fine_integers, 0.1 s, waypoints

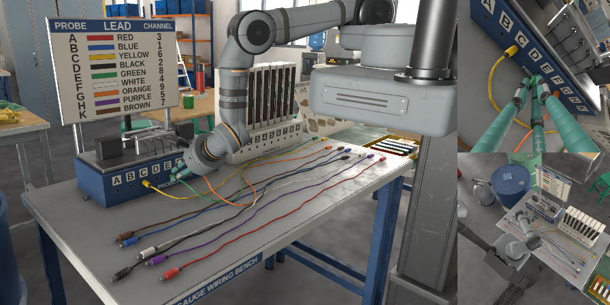R 571 199 60, 80 0 -60, 60 -1 80, 18. Base. Camera -257 768 480, 69 -65 -33, -69 -73 0
57136,19931,5972,16688,16570,8334,1776,0,0,0

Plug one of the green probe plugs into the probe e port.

57873,20041,5906,16690,16571,8334,63,-88,-1,1
